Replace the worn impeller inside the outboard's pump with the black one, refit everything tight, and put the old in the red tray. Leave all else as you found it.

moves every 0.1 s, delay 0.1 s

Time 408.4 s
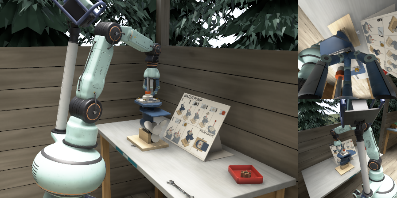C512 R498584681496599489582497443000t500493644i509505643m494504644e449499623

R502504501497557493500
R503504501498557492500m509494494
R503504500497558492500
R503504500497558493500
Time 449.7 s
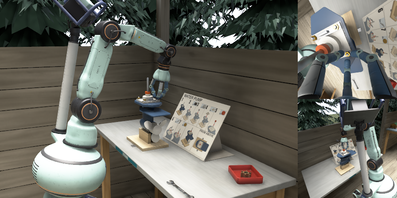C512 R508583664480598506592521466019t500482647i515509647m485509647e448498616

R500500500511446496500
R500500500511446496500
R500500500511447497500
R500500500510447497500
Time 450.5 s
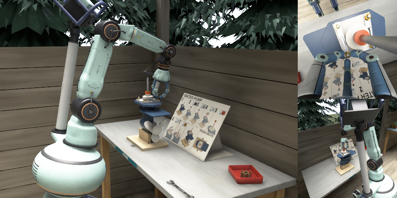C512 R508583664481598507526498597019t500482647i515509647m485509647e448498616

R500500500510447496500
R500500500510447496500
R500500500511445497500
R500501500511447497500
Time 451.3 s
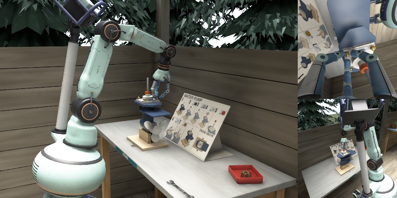C512 R508583664481598506403480516019t500482647i515509647m485509647e448498616

R498505501503470492500
R499501500501489497500
hold
hold
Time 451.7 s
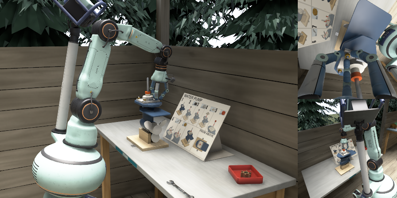C512 R508585664488599504405490469019t500482647i515509647m484507646e445497615

Rt500506500i496497500m504500501
hold
Rt500506500i496497500m505499500
Rt500502500i495497500m501501500
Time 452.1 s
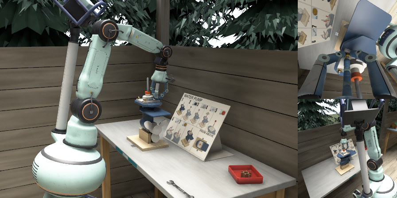C512 R508585664488599504405490469013t500487647i513507647m487507647e446497615

Rt500504498i496498498m506498497
Rt500508495i491495494m511495494
Rt500511494i488493492m514493492
Rt500508496i491495494m511494494
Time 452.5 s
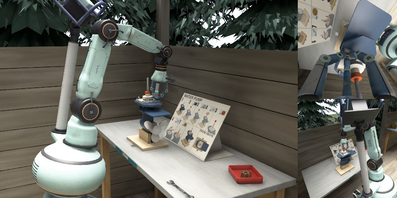C512 R508585664488599504405490469010t500488647i511506646m487506647e446497615

R499500500499504500500
R499500500497523501500i491497496
R499500500495543501500
R500500500494553502500t500508496i490497495
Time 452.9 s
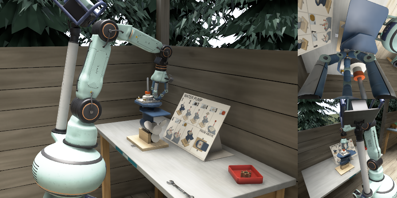C512 R507585664488599504401488493008t500489646i511505646m489506646e446497615

R500501500494554502500t500509495i488497494m511493494
R500501500494555502500t500510495i487496493m511492493
R500501500494554502500t500510495m511491493
R500502500493554502500t500509496i493496497m508492495
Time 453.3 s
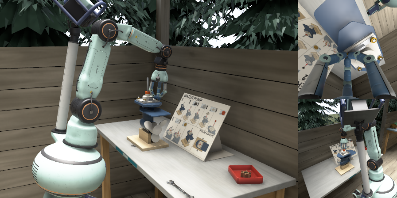C512 R507585664488599504428489569003t500490646i507506644m492505644e445497615

R500503500493554502500t500506497m507496496
R500503500494554502500i493495496m508495496
R500503500494553503500t500504498i492494495m509495495
R500503500494555507500i491494494m509494494
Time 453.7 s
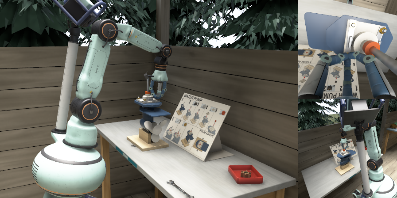C512 R507585664489599504502496600000t500494644i508505645m492505644e445497615

R501503499494553510500
R501503499493552508500
R499503500491554505500
R498503500490554499500
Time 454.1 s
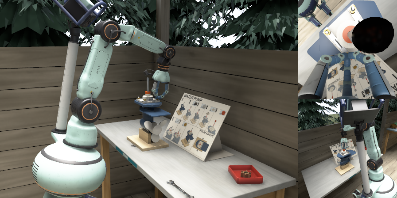C512 R508585664482598506580511560000t500493644i508504644m492504644e448498616

R498503500489554496500t500506497
R498503500490554498500
R499503500492554500500
R500504500493554501500
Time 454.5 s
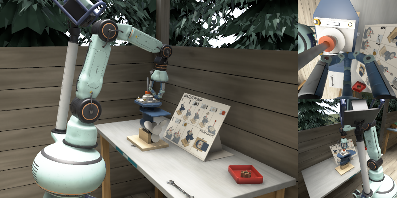C512 R507585664488599504599512491000t500494644i508505644m493504644e445497615

R500504500494554502500t500503499i493496497m506496497
R501504500494555502500t500500501i497498499m503498499
R501504500493555502500
R500504500493554502500
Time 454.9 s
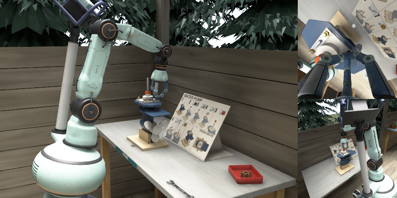C512 R507584664489599504560510421000t500493645i508505645m493504645e445497615

R500504500494555502500t500502499
R500504499494555502500
R500504499493555502500
R501504500493555502500
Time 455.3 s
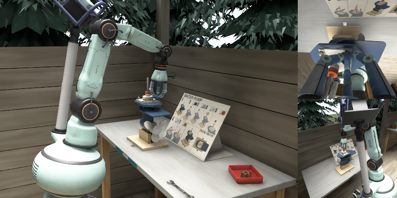C512 R507584664489599504482502402000t500493645i508504645m493504645e445497615

R500504500494551502500
R500504500496532501500
hold
hold
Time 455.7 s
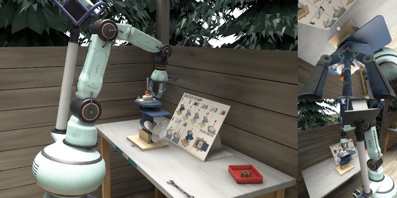C512 R507584664489599504430495429000t500493644i508505645m493505645e445497615

Ri496498498m504497498
Ri496497497m504497497
R500503499t500499500i499499498m502498498
R501501499501496501500t500493502i504502501m496501501
R502499499505478504500t500490502i507504502m493504502
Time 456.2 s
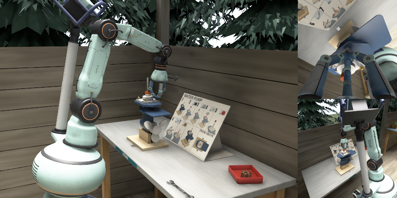C512 R507584664489599504431495428000t500493644i508504644m493505644e445497615

R503497499509458506500t500489503i507504503m492504503
R502497500511448503500t500494501m494503501
R500498500511447499500m498501501
R500499500510446497500
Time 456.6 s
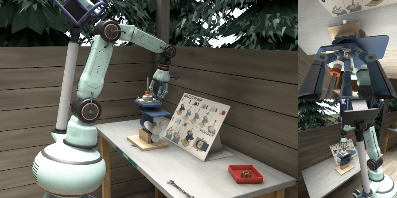C512 R508583664480598507486504401019t500482647i514508647m485509647e448498616

R500500500511446496500
R500501500511447497500t500501500
R500500500511446497500
R501500500511446496500
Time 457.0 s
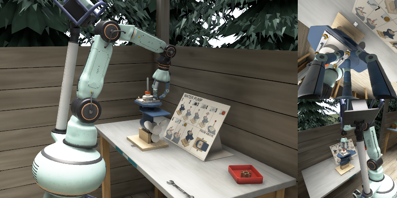C512 R508583664480598507562518424019t500482646i515508647m485509647e448498616

R500500500511447496500
R500500500510446497500
R500500500510446497500
R500501500511447497500
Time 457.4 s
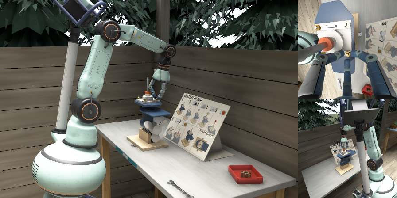C512 R508583664480598506598520497018t500483646i515508647m485509647e448498616

R500500500511446496500
R500500500511447496500
R500500500511445497500
R500500500511446497500
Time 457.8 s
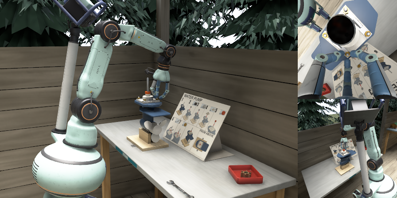C512 R508583664480598507569509571018t500483646i515508647m485509647e448498616

R500500500511446496500
R500500500511446496500
R500500500510446496500
R500500500510446496500
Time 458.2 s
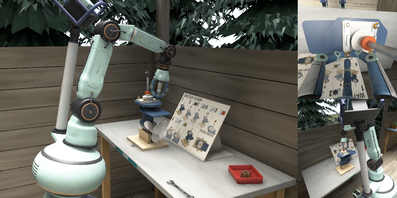C512 R508583664480598507495492600018t500483646i515508647m485509647e448498616

R500500500510446497500
R500500500511446497500
R500500500511447497500
R500500500511447496500
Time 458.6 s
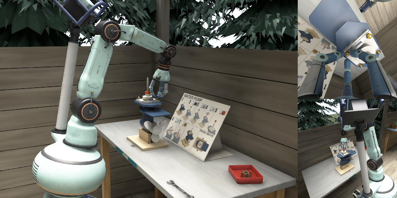C512 R508583664480598507424480562018t500483646i515508647m485509647e448498616

R500501500510447495500
R499504501507448493500
R498507501505452490500
R498505501503471493500
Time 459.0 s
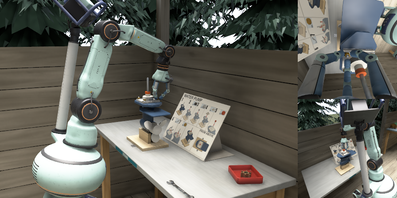C512 R508585664486599504403487478018t500483646i515508647m485509647e446497616

R499501500501490497500
Rm500502500
Rm500503500
hold
Rm499504500
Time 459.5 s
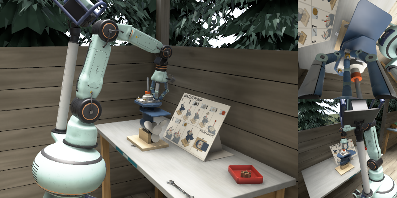C512 R508585664488599504405490469018t500483646i515508647m485507646e446497615

Rt500505500i495497500m504500500
hold
Rt500505500i495497500
Rt500505500i499500499m499501500
Rt500503498i494497496m505498497
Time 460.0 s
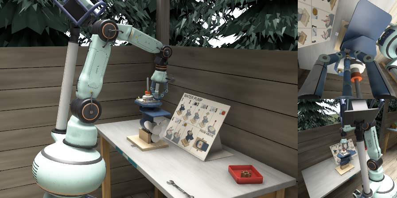C512 R508585664488599504405490469012t500487647i512507648m487507647e445497615

Rt500507496i488494493m511495494
R499500500499504500500t500510494i485492491m515492492
R499500500497524501500t500506497i490495495m510495496
R499501500495544502500t500504498i493498497m505499499
R499502501494554502500i494499498m505498498
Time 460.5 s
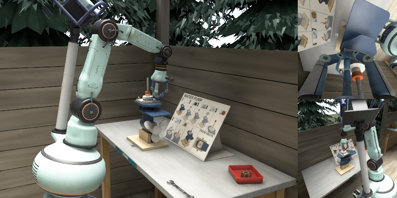C512 R508585664488599504402489484003t500492644i509503645m490505645e445497615

R500503501493556502500t500501499i493499497m505497497
R500503501493557502500t500502499i492498497m506496497
R500503501494555502500t500503499i491498496m506495496
R500503500494555502500t500504498i490497495m507494495
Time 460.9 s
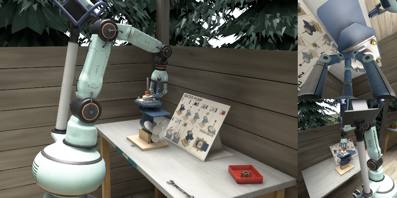C512 R507585664489599504423489563002t500492644i509502645m492506645e445497615

R501503500493556502500t500504498i489497494m508494495
R501503500493557502500t500504498m509493494
R501503500494556503500
R501503499494556507500i488497494m508494495
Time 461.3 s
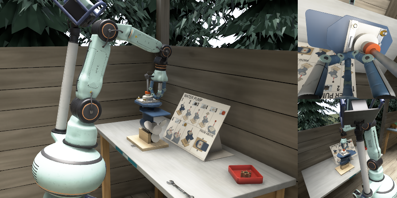C512 R507585664489599504495496600000t500494643i509501645m493506644e445497615

R502503499494556510500t500504498
R501503499492556509500
R500503500491556505500
R499503500489556499500
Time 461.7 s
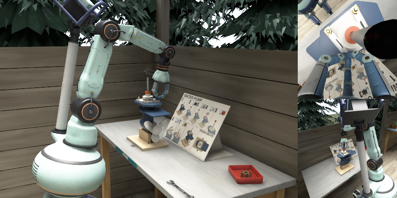C512 R508585664481598506570509571000t500494643i509502645m493506644e448498616

R499503500489555496500
R499503500490556497500
R500504500492556500500
R500504500493557502500
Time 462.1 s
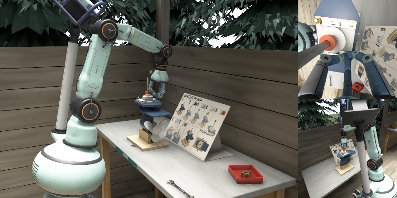C512 R507584664488599504599512494000t500495642i509502645m493506644e445497615

R500504500493557503500
R500504500493555502500
R500505500493556502500
R500505500493556502500
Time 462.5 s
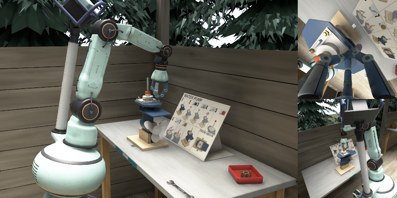C512 R507584664489599504552509415000t500495642i509502645m495506643e445497615

R500505500493556502500
R499505500493556502500t500501500i489496494m505494496
R499505500494552502500t500497502i495499497m500497499
R500505500496532502500i495499498m499497500
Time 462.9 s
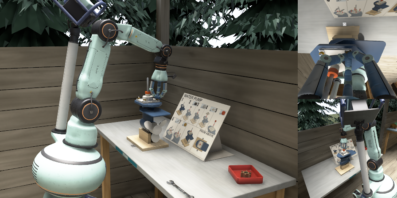C512 R507584664489599504481502402000t500495642i508503645m495506643e445497615

R500505500498512501500
hold
hold
Rt500499501i496499498m500498500
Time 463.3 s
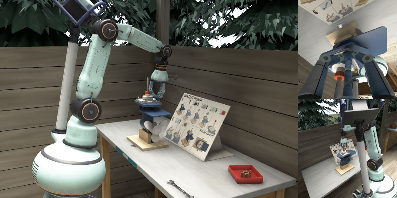C512 R507584664488599504453498412000t500494643i509503645m495506643e445497615

Ri499500499m500499500
Rt500499500i501501500m499501500
Rt500496500i503502500m497502500
Rm496502501
Rm497501501
R499502500t500496502
R499501500m497501501
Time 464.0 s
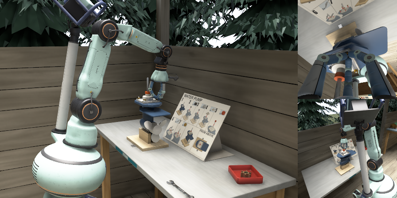C512 R507585664488599503453498412006t500490642i512505645m494507642e446497615

R500498500m496501502
R500494500m496501502
R500491500501496500500i502502500m498500501
R501492500505477502500t500497502i503503501m497500502
R502495500508457503500t500495503i503503501m496500502
